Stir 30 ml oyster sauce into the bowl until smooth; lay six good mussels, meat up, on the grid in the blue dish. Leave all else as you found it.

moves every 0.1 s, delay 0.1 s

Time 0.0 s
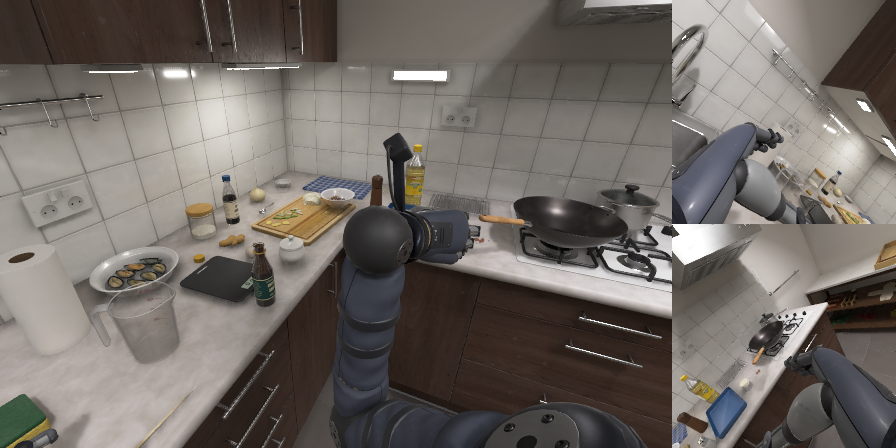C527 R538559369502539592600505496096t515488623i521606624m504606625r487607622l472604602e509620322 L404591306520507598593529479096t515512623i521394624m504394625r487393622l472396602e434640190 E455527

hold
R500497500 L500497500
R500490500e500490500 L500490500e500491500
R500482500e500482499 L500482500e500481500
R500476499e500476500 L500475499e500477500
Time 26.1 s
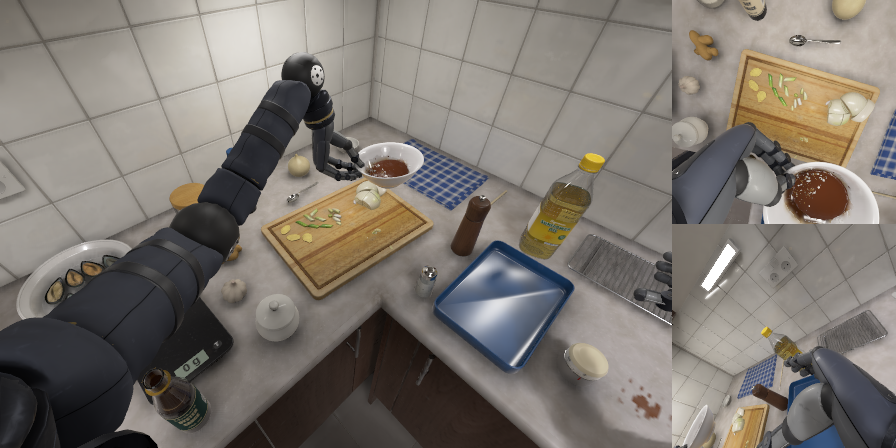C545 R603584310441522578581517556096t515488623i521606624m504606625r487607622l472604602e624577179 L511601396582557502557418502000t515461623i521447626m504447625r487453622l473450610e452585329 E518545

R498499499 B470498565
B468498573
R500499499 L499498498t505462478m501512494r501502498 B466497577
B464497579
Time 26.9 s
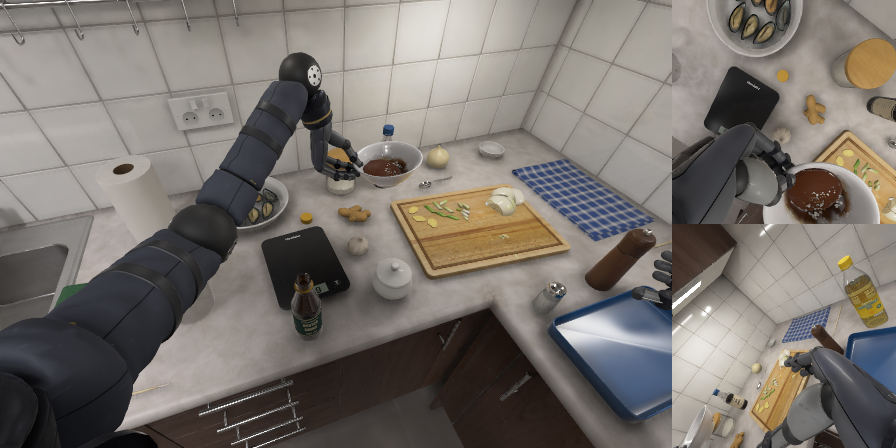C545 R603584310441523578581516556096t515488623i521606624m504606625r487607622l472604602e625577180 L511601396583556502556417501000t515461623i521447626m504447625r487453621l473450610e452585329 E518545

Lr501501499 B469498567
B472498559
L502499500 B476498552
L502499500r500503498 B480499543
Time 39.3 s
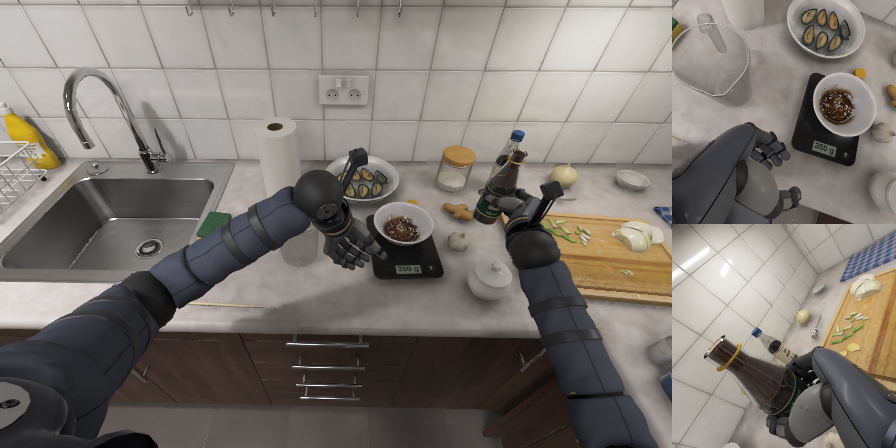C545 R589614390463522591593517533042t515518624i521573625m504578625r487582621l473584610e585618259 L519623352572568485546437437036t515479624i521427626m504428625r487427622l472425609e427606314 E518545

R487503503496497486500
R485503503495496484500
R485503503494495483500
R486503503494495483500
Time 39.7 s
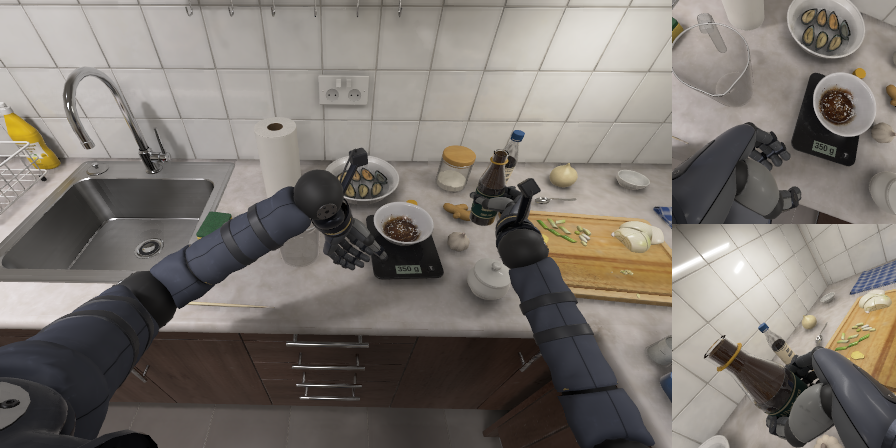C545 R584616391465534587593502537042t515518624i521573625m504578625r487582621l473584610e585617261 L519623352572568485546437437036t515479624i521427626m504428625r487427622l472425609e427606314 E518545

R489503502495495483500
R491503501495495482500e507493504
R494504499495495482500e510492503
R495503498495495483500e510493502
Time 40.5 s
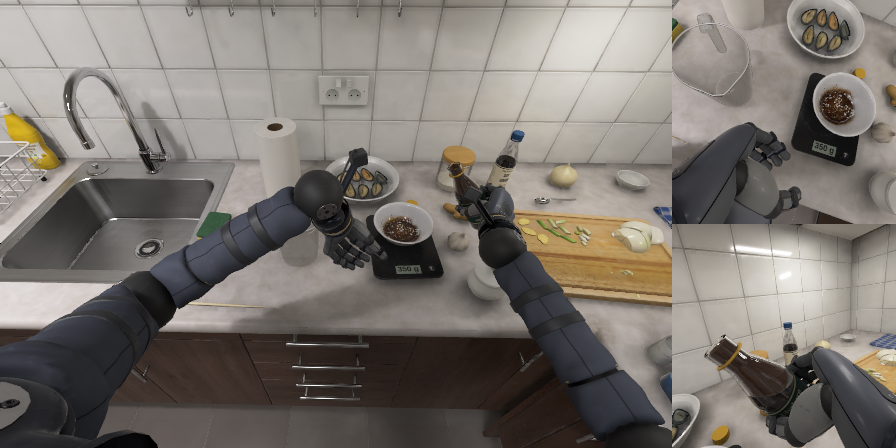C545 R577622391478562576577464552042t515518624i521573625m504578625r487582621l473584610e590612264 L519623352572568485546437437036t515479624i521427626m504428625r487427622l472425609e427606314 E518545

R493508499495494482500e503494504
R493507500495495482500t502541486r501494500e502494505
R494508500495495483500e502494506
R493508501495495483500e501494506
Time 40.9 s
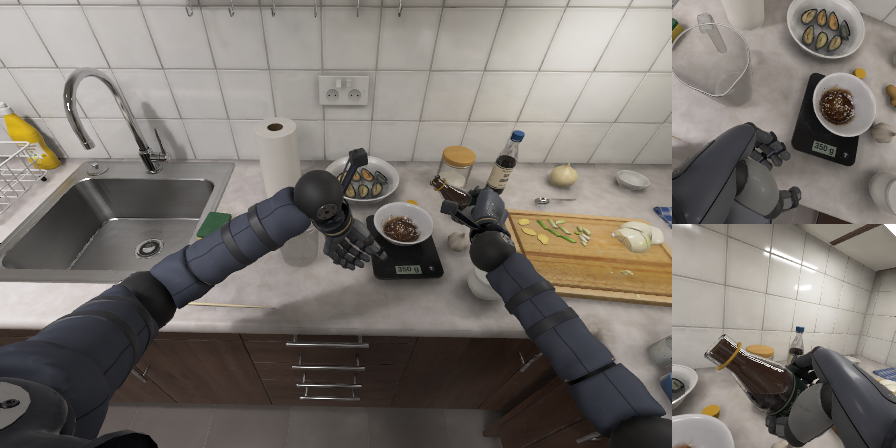C545 R575627391490571569561450561042t516518624i521573625m504578625r487582621l473584610e591610266 L519623352572568485546437437036t515479624i521427626m504428625r487427622l472425609e427606314 E518545

R494508501495495483500e500494507
R494508501495495484500e500494507
R495506501496496487500e500495506
R496504501497497490500
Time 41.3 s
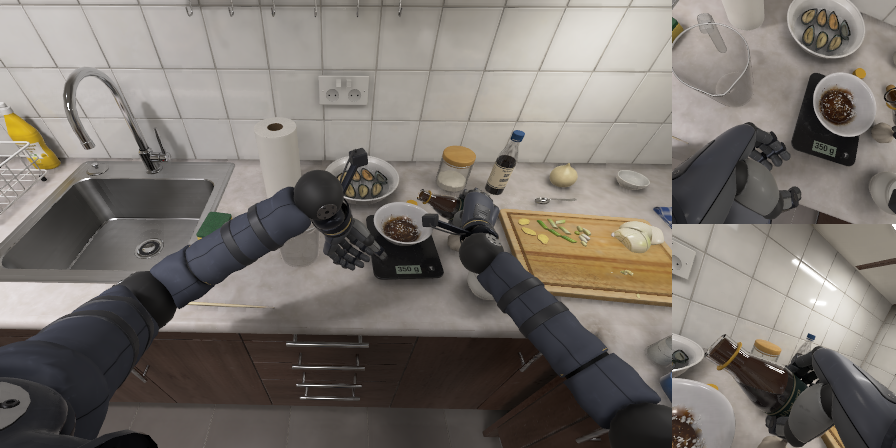C545 R573631392503577563543442569043t516518624i521573625m504578625r488582622l473584610e591608268 L519623352572568485546437437036t515479624i521427626m504428625r487427622l472425609e427606314 E518545

hold
R499499499500499498500
hold
R500499499500500500500
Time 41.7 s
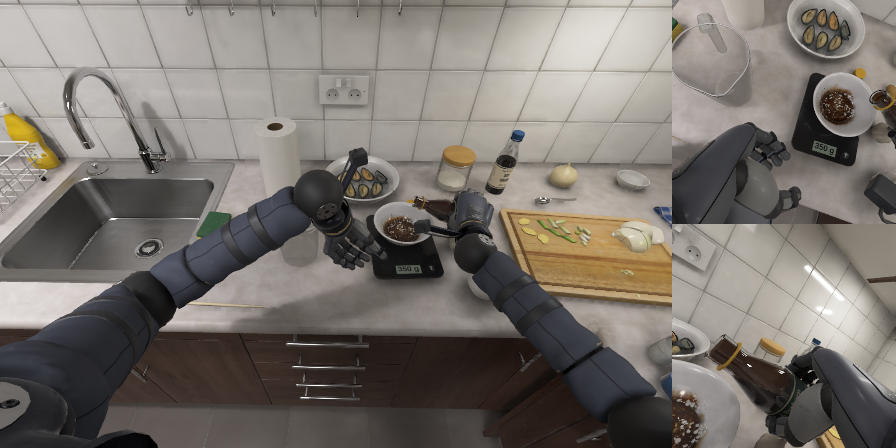C545 R572632392509578562536440571043t516518624i521573625m504578625r488582622l473584610e591607270 L519623352572568485546437437036t515479624i521427626m504428625r487427622l472425609e427606314 E518545

hold
R500498499500500499500
R499497500498499495500
R499496501497497490500
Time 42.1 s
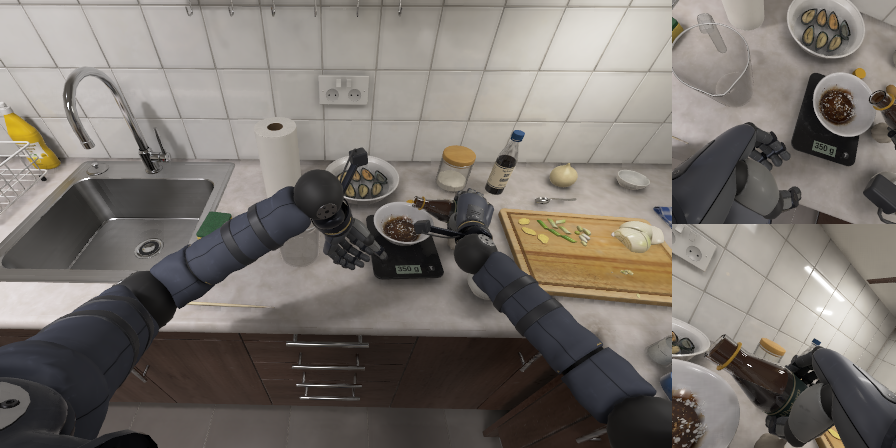C545 R572633392509578562535440571043t516518624i521573625m504578625r488582622l473584610e591607270 L519623352572568485546437437036t515479624i521427626m504428625r487427622l472425609e427606314 E518545

R498495503496496487500t504544483i499473492m501483496r500494499
R498495502496496486500
R497492503496496486500
R498491502497496488500
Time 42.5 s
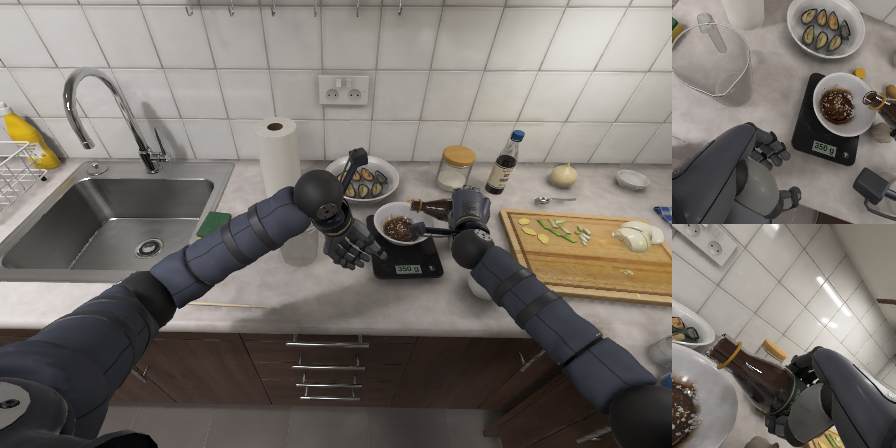C545 R572631393519579558521439576042t517518624i521573625m504578626r487581622l473584610e591604272 L519623352572568485546437437036t515479624i521427626m504428625r487427622l472425609e427606314 E518545

R498493501498497492500
R500496499499499497500
R500498499
hold
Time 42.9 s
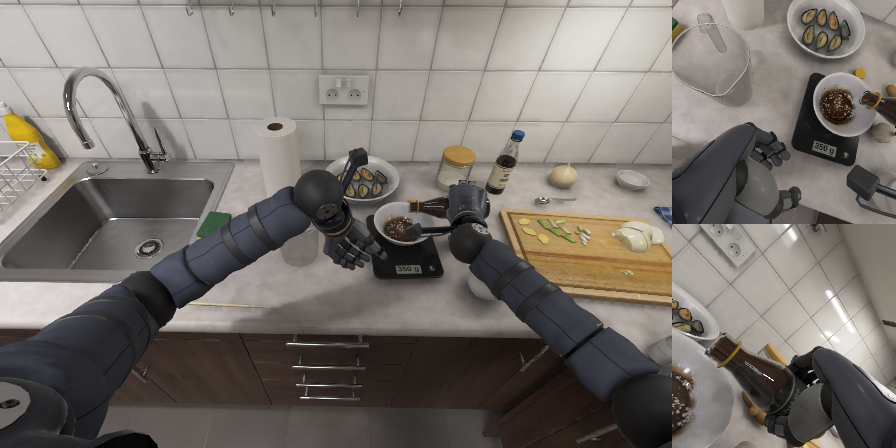C545 R572629394527578556511439579042t517518624i521573625m504577626r487581622l473584610e592601274 L519623352572568485546437437036t515479624i521427626m504428625r487427622l472425609e427606314 E518545

hold
hold
hold
hold
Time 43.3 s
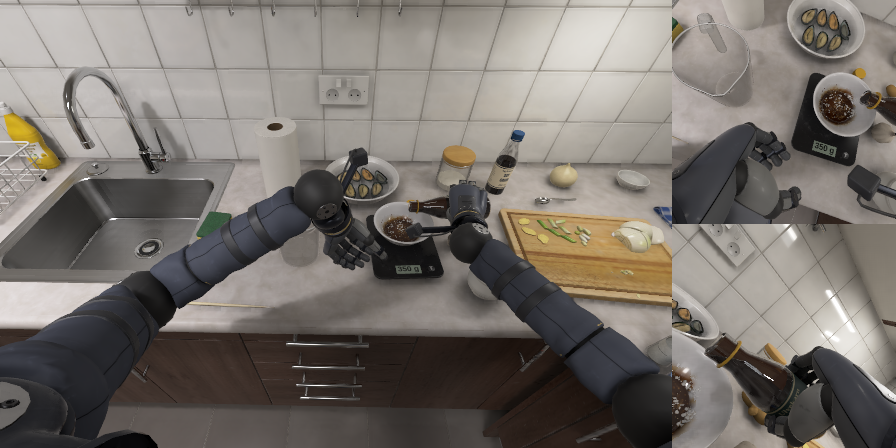C545 R572629394527578556511439579042t517518624i521573625m504577626r487581622l473584610e592601274 L519623352572568485546437437036t515479624i521427626m504428625r487427622l472425609e427606314 E518545

hold
hold
hold
hold
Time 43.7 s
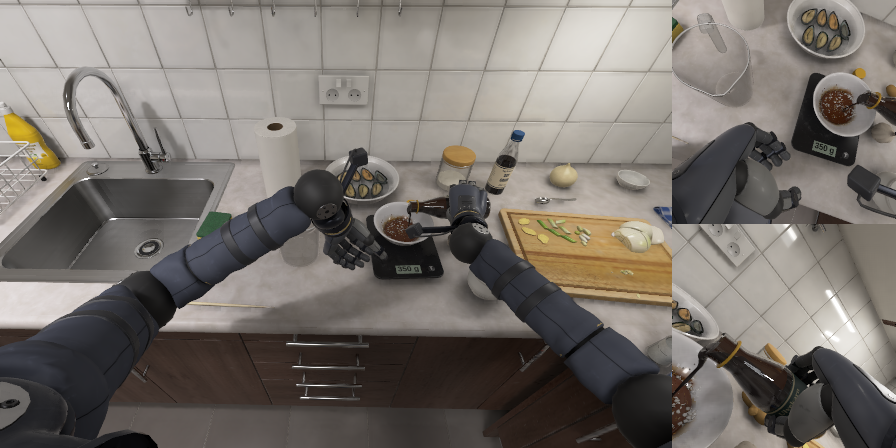C545 R572629394527578556511439579042t517518624i521573625m504577626r487581622l473584610e592601274 L519623352572568485546437437036t515479624i521427626m504428625r487427622l472425609e427606314 E518545

R499498499
R499496500499499498500
R499495500499499496500
R500495500
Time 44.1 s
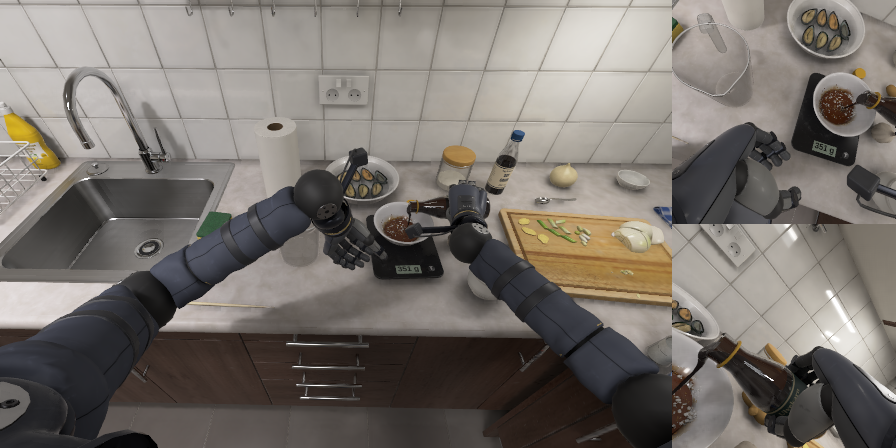C545 R572629394527578556510440579042t517518624i521573625m504577626r487581622l473584610e592601274 L519623352572568485546437437036t515479624i521427626m504428625r487427622l472425609e427606314 E518545

hold
hold
hold
hold
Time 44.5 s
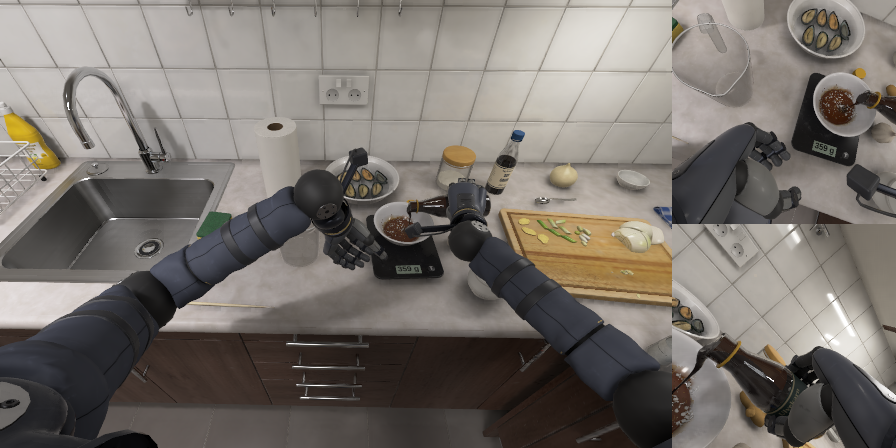C545 R572628394529578556508440579042t517518624i521573625m504577626r487581622l473584610e592600275 L519623352572568485546437437036t515479624i521427626m504428625r487427622l472425609e427606314 E518545

hold
hold
hold
hold
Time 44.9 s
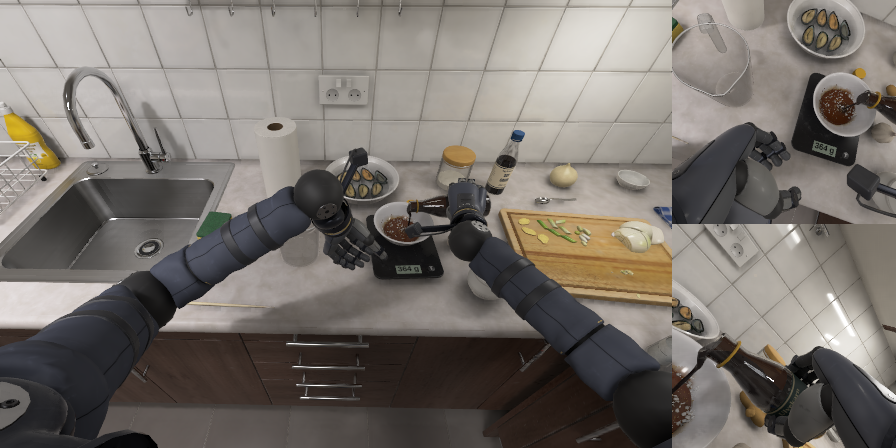C545 R572628394529578556508440579042t517518624i521573625m504577626r487581622l473584610e592600275 L519623352572568485546437437036t515479624i521427626m504428625r487427622l472425609e427606314 E518545

hold
hold
hold
hold
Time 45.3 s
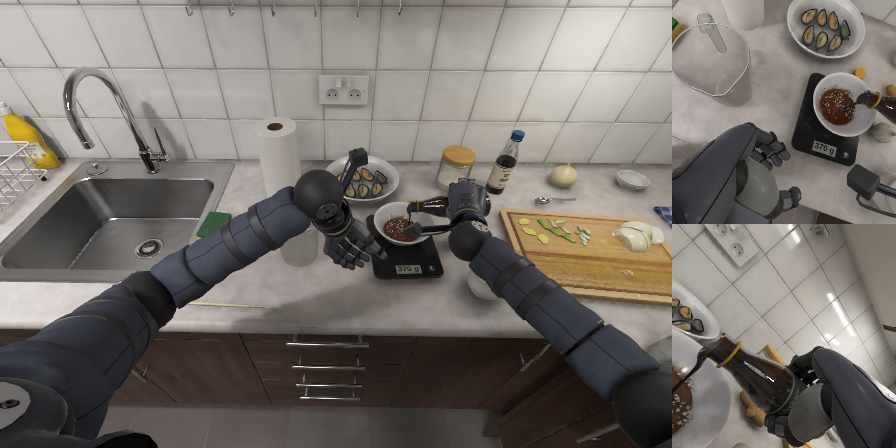C545 R572628394529578556508440579042t517518624i521573625m504577626r487581622l473584610e592600275 L519623352572568485546437437036t515479624i521427626m504428625r487427622l472425609e427606314 E518545

hold
hold
hold
hold
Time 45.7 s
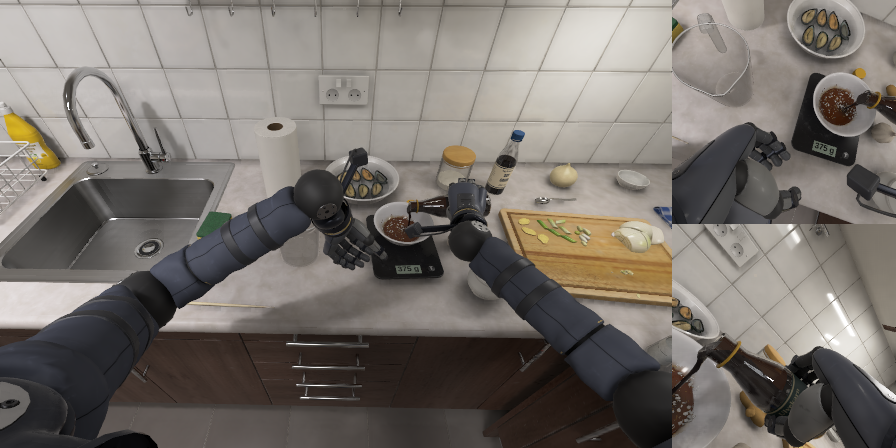C545 R572628394529578556508440579042t517518624i521573625m504577626r487581622l473584610e592600275 L519623352572568485546437437036t515479624i521427626m504428625r487427622l472425609e427606314 E518545

hold
R499499499500500501500
R500504497502502507500e501503497
R501508495504504514500e500509493
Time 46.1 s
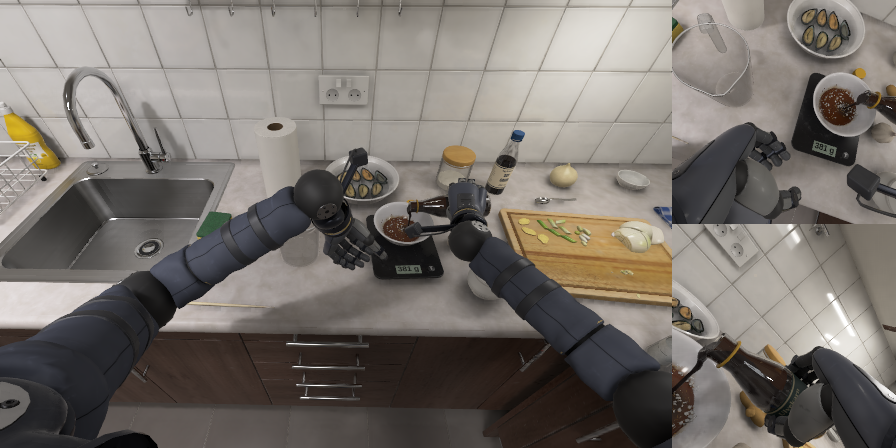C545 R572628394529578556508440579042t517518624i521573625m504577626r487581622l473584610e592601275 L519623352572568485546437437036t515479624i521427626m504428625r487427622l472425609e427606314 E518545

R503508494505505518500e499512490
R503505494505505519500e498512490
R503500495505506518500e499510491
R503496496505505516500e500508493
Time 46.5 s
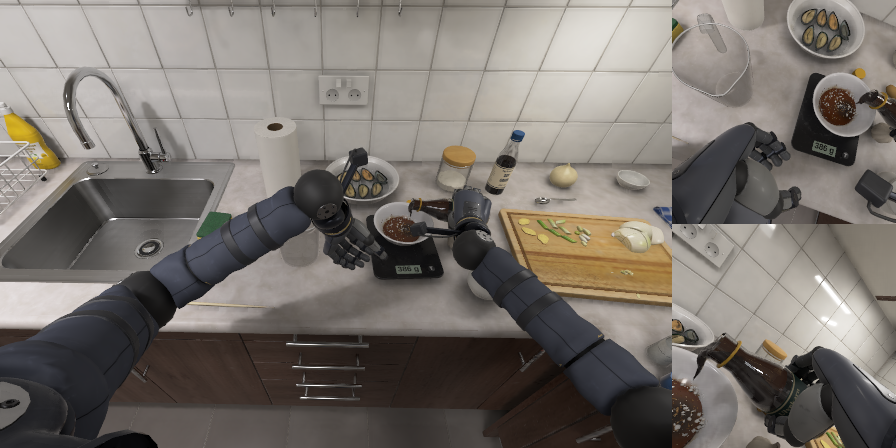C545 R572632392514579560528439574042t517518624i521573625m504577626r487581622l473584610e591605271 L519623352572568485546437437036t515479624i521427626m504428625r487427622l472425609e427606314 E518545

R502496497503503510500
R501497498 L500499500
hold
hold
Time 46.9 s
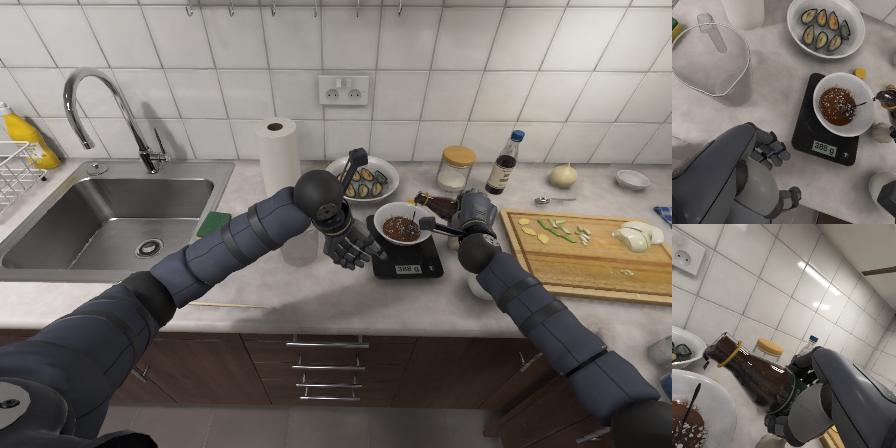C545 R573631392504578563541441570042t517518624i521573625m504577626r487581622l473584610e591607269 L519623352572568485546437437036t515479624i521427626m504428625r487427622l472425609e427606314 E518545

hold
hold
hold
hold
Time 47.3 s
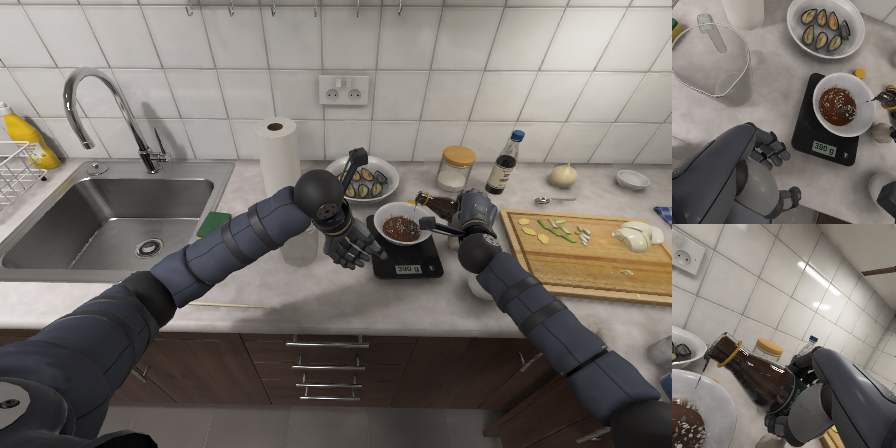C545 R573631392505578563541441570042t517518624i521573625m504577626r487581622l473584610e591607269 L519623352572568485546437437036t515479624i521427626m504428625r487427622l472425609e427606314 E518545

hold
hold
hold
hold
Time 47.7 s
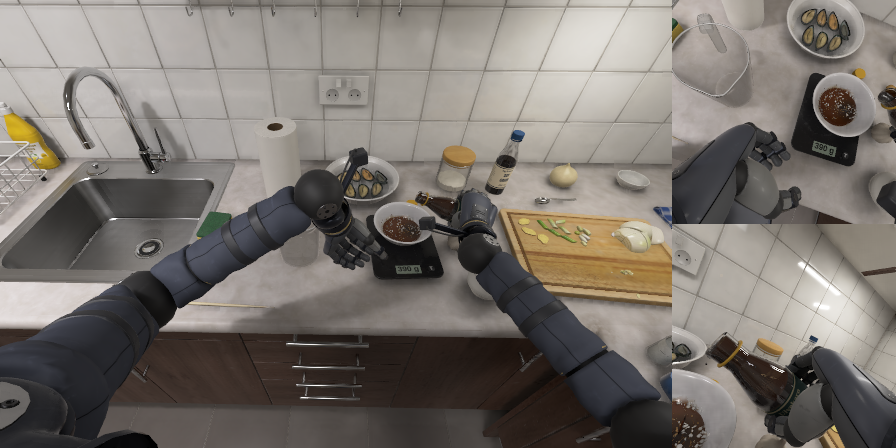C545 R573631392505578563541441570042t517518624i521573625m504577626r487581622l473584610e591607269 L519623352572568485546437437036t515479624i521427626m504428625r487427622l472425609e427606314 E518545

hold
hold
hold
Lt500502500i500498500m500501499
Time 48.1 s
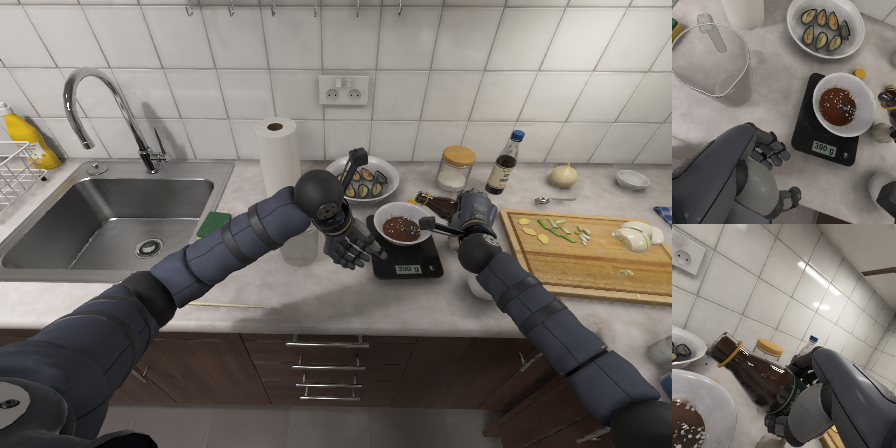C545 R573631392505578563541441570042t517518624i521573625m504577626r487581622l473584610e591607269 L519623352572568485546437437036t515479624i521427626m504428625r487427622l472425609e427606314 E518545

Lt500510502i499488502m500513492r500508496l501503500
Lt500522501i497477501m501525475r501526481l504519494
Lt500528499i495472498m501524461r502533460l507534477
Lt500524497i495479496m502514460r503522454l505532459
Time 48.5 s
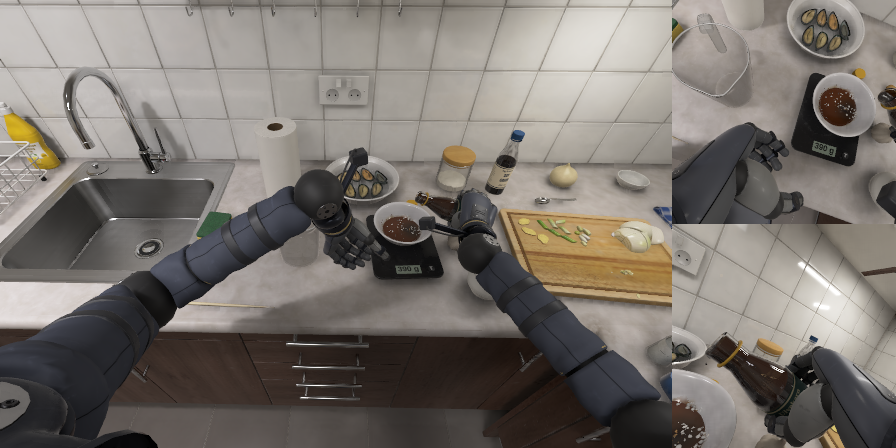C545 R573631392505578563541441570042t517518624i521573625m504577626r487581622l473584610e591607269 L519623352572568485546437437045t515489626i520415628m504442615r487438616l474431608e427606314 E518545

Lr501507465l503515461
Ll500503474
Lm500501496l500500492
Lr500500498l501500498
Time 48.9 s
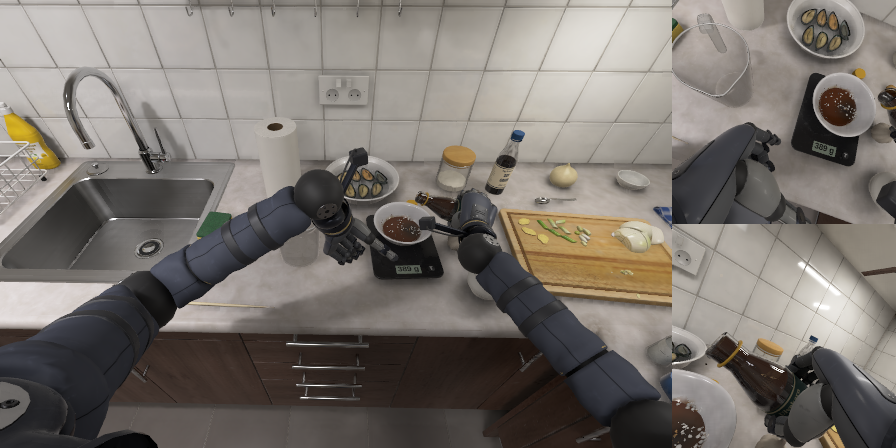C545 R573631392505578563541441570042t517518624i521573625m504577626r487581622l473584610e591607269 L519623352572568485546437437072t515512623i515394624m506456576r490460568l478461564e427606314 E518545

L500499499l501500498e505506496
Le515518488
Le523526482
Le527527479
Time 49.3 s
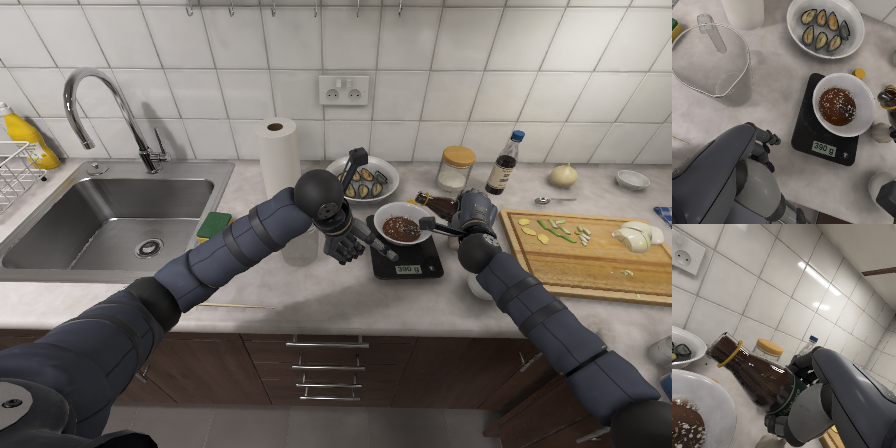C545 R573631392505578563541441570042t517518624i521573625m504577626r487581622l473584610e591607269 L519623352572568485546437437072t515512623i515394624m506457574r490460566l479461561e430609312 E518545

Le530525479
Ll500499500e532522478
Le533519478
Le532515480
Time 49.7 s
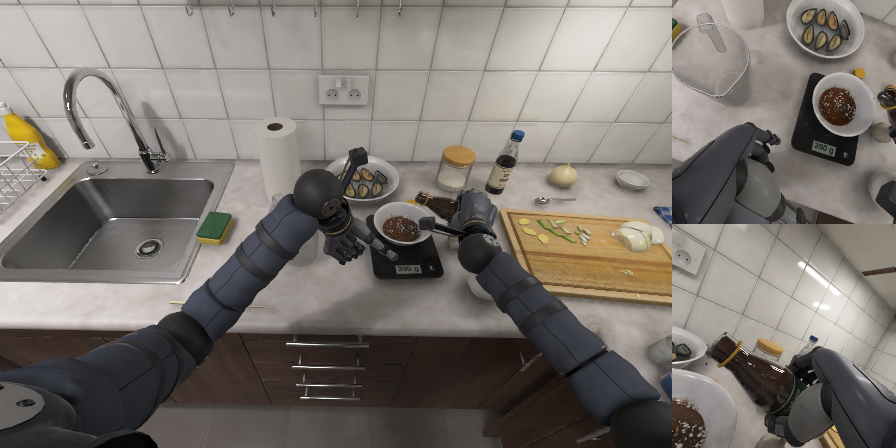C545 R573632392505578563541441570042t517518624i521573625m504577626r487581622l473584610e591607269 L519623352572567485546437437072t515513623i515394624m506457574r490460566l479461560e442620303 E518545

Le521509487
hold
hold
hold
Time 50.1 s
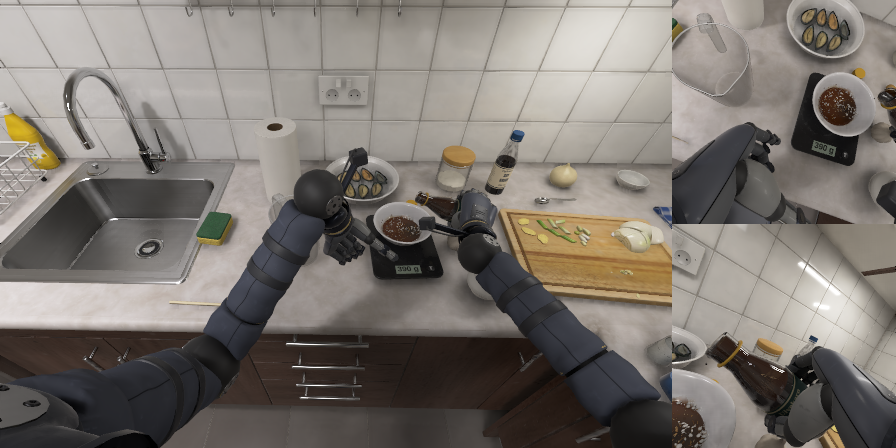C545 R573632392505578563541441570042t517518624i521573625m504577626r487581622l473584610e591607269 L519623352572568485546437437072t515513623i515394624m506457574r490460566l479461560e451624298 E518545

hold
hold
hold
R501495498503499504500 L487501494501502501500t500495501i500505501e480500501
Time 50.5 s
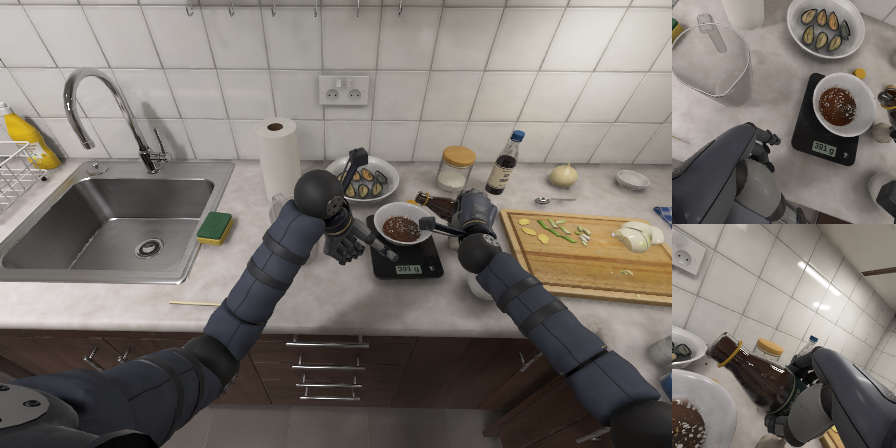C545 R573632392505578563541441570042t517518624i521573625m504577626r487581622l473584610e591607269 L519623352572568485546437437072t515513623i515394624m506457574r490460566l479461560e451624298 E518545

R502491496506497509500 L474503488502505501500t500488502i500511502e464501498
R504488495508496513500 L462504484503507502500t500488501i500512501e451500493
R504486495509496516500 L456504481504508502500t500489499i500514495e438493493
R506487495508499517500 L453504480504509503500t500490493i500512490e432488490
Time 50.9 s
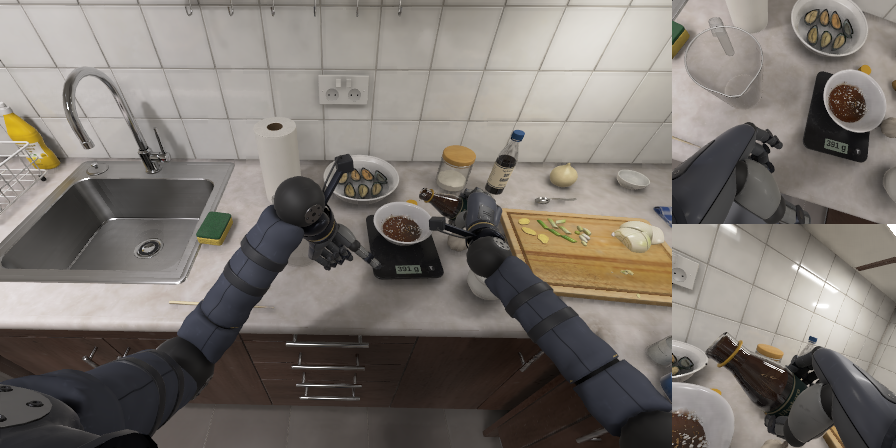C545 R574629391494573568545441567042t517518624i521573625m504577626r487581622l473584610e594609265 L509624348570569482543440433057t515502625i515405625m506457574r490460566l479461560e438624296 E518545

R507488496507502518500 L453505480504510503500t500488487i501513483e440489483
R507489498506504518500 L453505482505510504500t500489484i501510487
R507490499506505518500 L452505483505510505500t501489488i501510493
R507489499506505518500 L452505484505511506500t501488493i501510498
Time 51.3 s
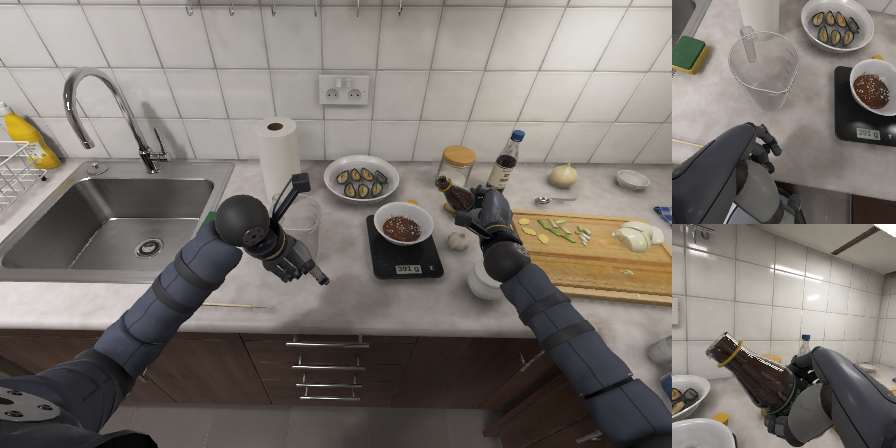C545 R576624390477561576561448560042t517518624i521573625m504577626r487581622l473584610e594612261 L489626340564574478536447424033t516488613i516422610m506457574r490460566l479461560e412619290 E518545

R506489499505506518500 L452506485506512507500t501490498i501512500
R505490500505506518500 L453506487507512508500t501489499i501505499
R504492501505506518500e487507500 L454506490508512509500i501505500
R503493501505505518500 L456506495508512510500e471481468
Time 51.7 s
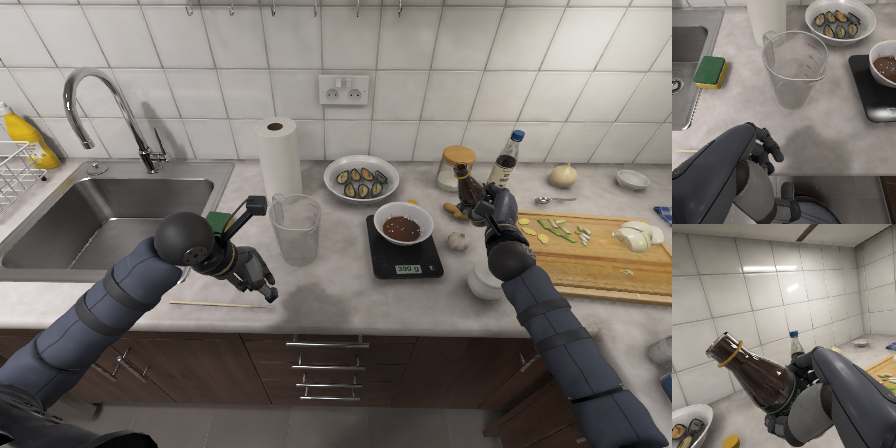C545 R578619390469547582577462551042t517518624i521573625m504578626r487581622l473584610e589616260 L468629334552582476527457414014t517475607i517434608m506457574r490460566l479461560e392611277 E518545

R501493500505505518500 L459506498509512510500t500503499i501507498m500500499r500500499l500500499
R492490492505504517500 L460506502509511511500t500503500i500501500m500500501r500499500
R480486482504502515500 L460506505509511511500t500500499i500503499m500500501
R469486471502499511500 L459506509509510511500t501489497i501509496m500500498r500500498l500500498
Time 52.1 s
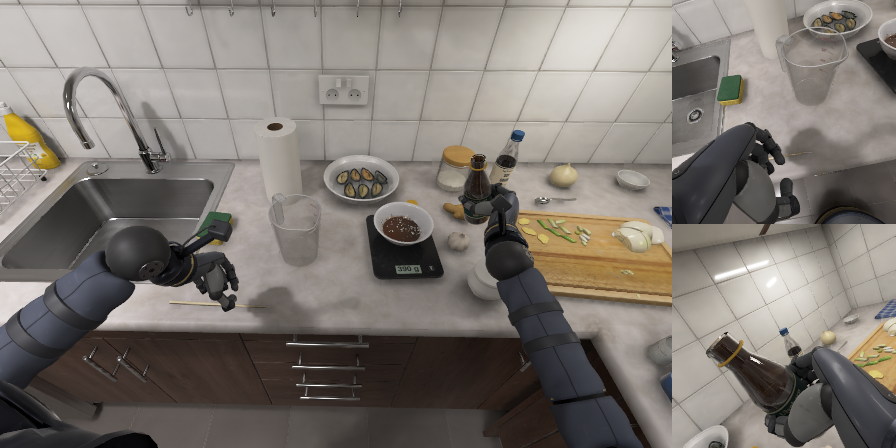C545 R578616390464532588588481543042t517518624i521573625m504578626r487581622l473584610e582620258 L450632334535591479516472405010t517473606i518439607m506457573r490460566l478461559e381602264 E518545

R462488464501496508500e498514475 L460506512510510512500t500498500i499500500m500499500r500501500l501500500
R459494461501495506500e504512472 L461506515510510512500t500500501i499496501r500500501
R459501461501494505500e503511471 L462507517510509512500m500500502
R459508461501494505500e495513469 L464512518509508512500l500500501
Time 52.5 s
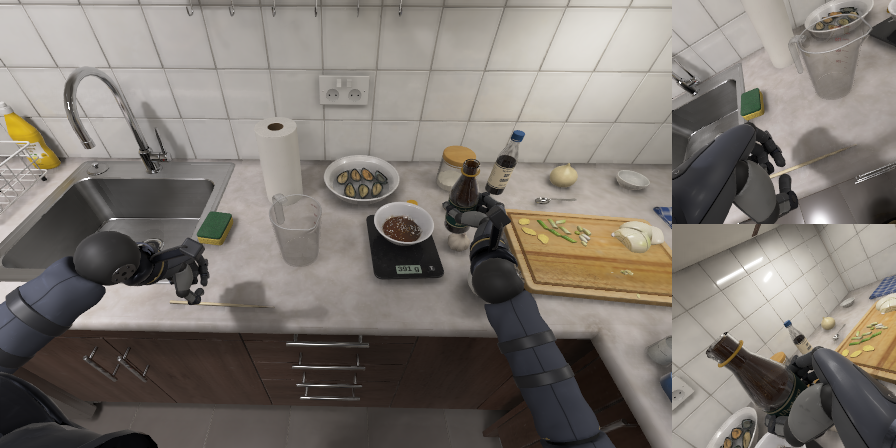C545 R563611376457524587589492546042t517518624i521573625m504578626r487581622l473584610e581626249 L432635339517598488505487401006t517469605i518440607m506456574r490460566l479461559e377596257 E518545

R459512461501494505500e487515467 L467518516508508511500
R459517462501494504500e482515465 L476522511506506507500
R462522465501495504500e479513464 L487522505504503504500
R467529469501496504500e477511465 L496514501
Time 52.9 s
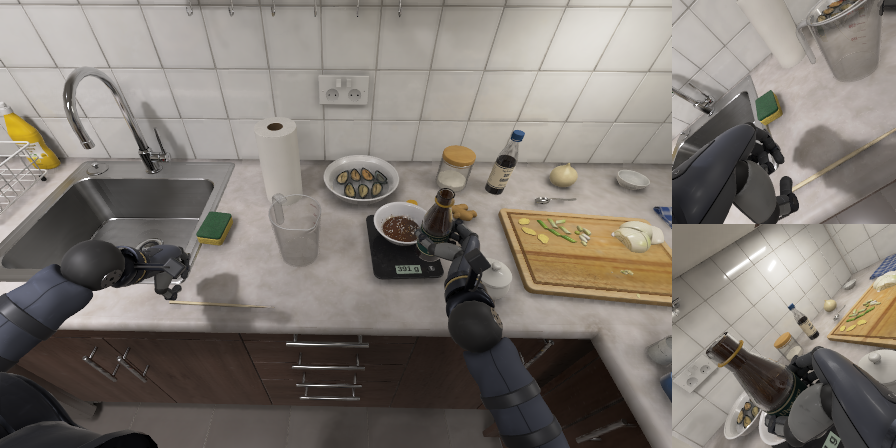C545 R546616360449520584585498553042t517518624i521573625m504578626r487581622l473584610e575632235 L418642346502600498495498400008t517470606i518436607m506457575r490460566l479461560e376595253 E518545

R473532474500496504500e476509467 L500505500
R483532483500497503500e479506475
R492528491e484503484
R496517497500499500500
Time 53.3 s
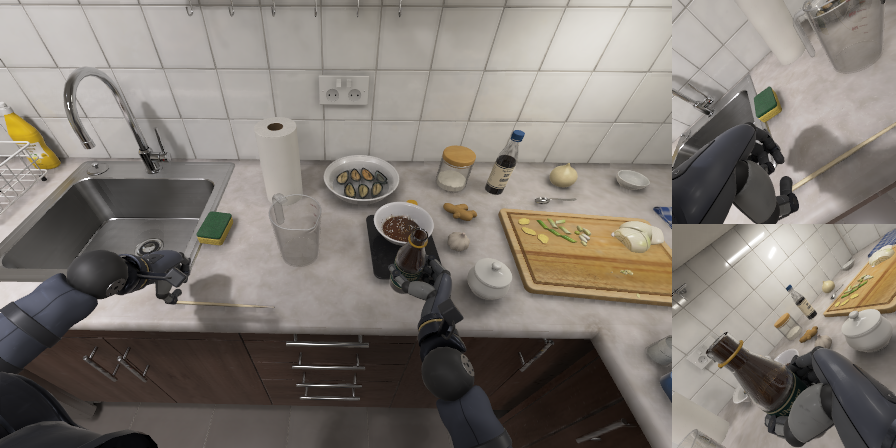C545 R534628349444516581582502557042t517518624i521573625m504578626r487581622l473584610e565636222 L417646347500600500494500400008t517470606i518436607m506457575r490459566l479461560e376596252 E518545

R499506499
hold
hold
hold
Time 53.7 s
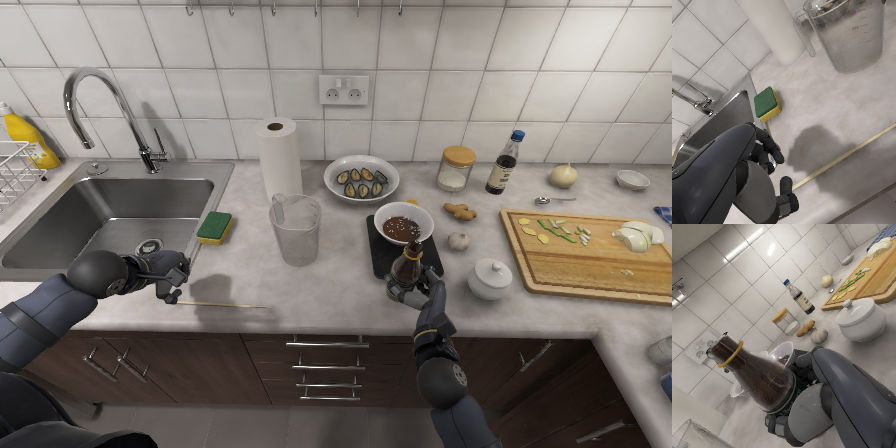C545 R533633348443516581582502558042t517518624i521573625m504578626r487581622l473584610e563636219 L417646347500600500494500400008t517470606i518436607m506457575r490459566l479461560e376596252 E518545

hold
hold
hold
hold
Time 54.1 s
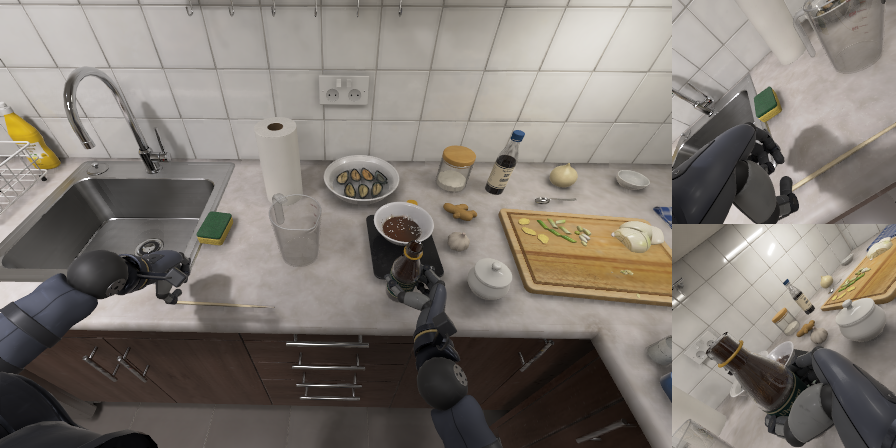C545 R533633348443516581582502558042t517518624i521573625m504578626r487581622l473584610e563636219 L417646347500600500494500400008t517470606i518436607m506457575r490459566l479461560e376596252 E518545

hold
hold
hold
hold
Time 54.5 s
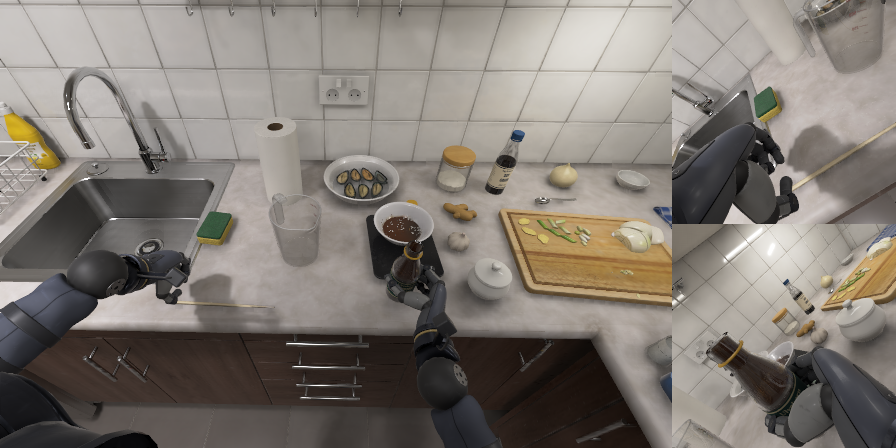C545 R533633348443516581582502558042t517518624i521573625m504578626r487581622l473584610e563636220 L417646347500600500494500400008t517470606i518436607m506457575r490459566l479461560e376596252 E518545

hold
R500502500497500500500 L500513498
R499505501494500500500 L500525496500501500500
R499506502493500499500 L500529497
